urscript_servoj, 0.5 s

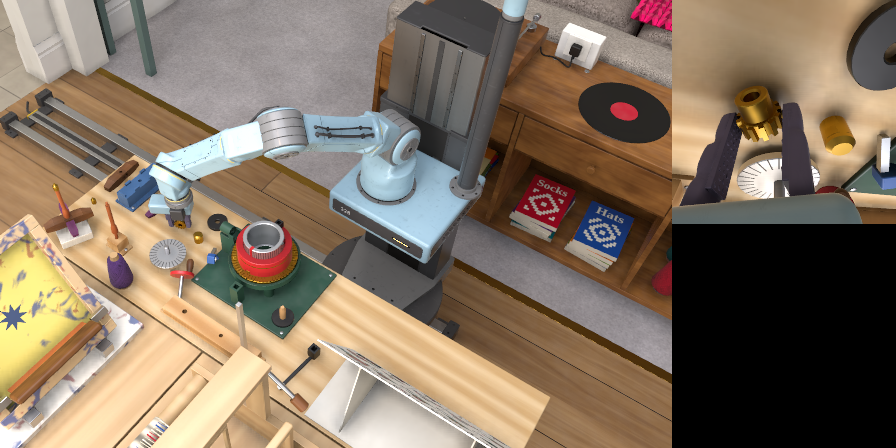R joints 11 55 -42 91 26 64 -118, 508 -329 24, -4 5 -100, -52 85 6, 33. Torso joints 474. Base. Camera 1236 607 1423, -53 -35 -77, -58 81 4
servoj([0.1925, 0.9600, -0.7392, 1.5959, 0.4506, 1.1240, -2.0604])
rq_move(137)
set_torso([0.474])
set_base([0.000, 0.000, 0.0000])

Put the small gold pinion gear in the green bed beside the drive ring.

servoj([0.1935, 0.9581, -0.7368, 1.5983, 0.4515, 1.1194, -2.0635])
rq_move(254)
